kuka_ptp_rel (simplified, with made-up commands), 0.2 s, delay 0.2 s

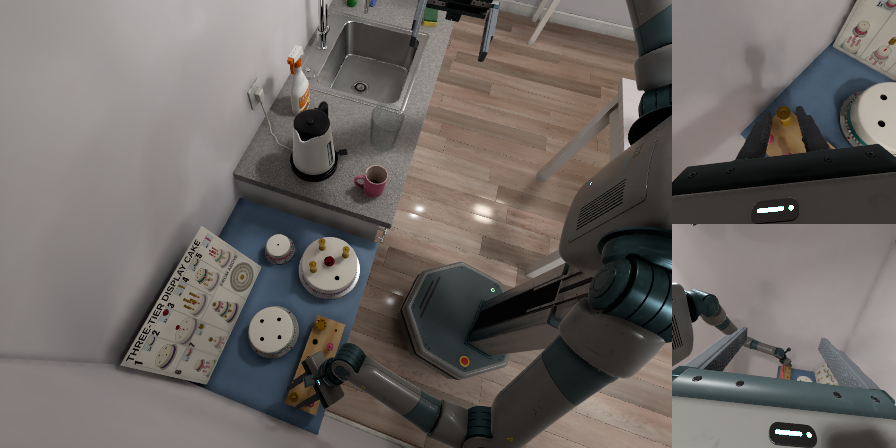R joints 126 41 -128 99 26 59 -105, 549 -42 755, -25 96 -11, 97 25 0, 128. L joints -4 41 1 92 4 -70 -111, 495 683 115, 31 56 -77, 88 -48 0, 44. Torso joints 927. Base. Camera 442 592 1196, 20 -37 -91, -86 -51 2

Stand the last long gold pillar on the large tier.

R: PTP_REL {A1 -0.04, A2 -0.05, A3 0.01, A4 -0.08, A5 0.01, A6 0.03, A7 0.01}
L: PTP_REL {A1 0.07, A2 -0.02, A3 -0.06, A4 -0.15, A5 -0.01, A6 0.08, A7 -0.01}
